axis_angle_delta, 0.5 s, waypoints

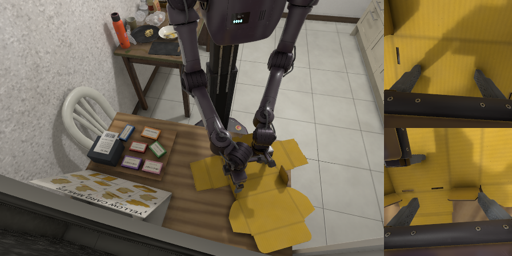R 533 -128 81, -1 0 -100, 100 5 -1, 110. L 473 3 16, 11 0 -99, 3 -100 0, 100. Base. Camera 804 -309 906, -55 6 -83, 18 98 -5

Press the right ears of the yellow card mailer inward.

right position: -5.6 -0.3 1.5; rotation: -0.09 1.00 0.00 9.3; gripper: 11.0
left position: -0.3 0.2 -1.2; rotation: 0.68 0.39 -0.62 0.5; gripper: 10.0
base: 0.0 0.0 0.0
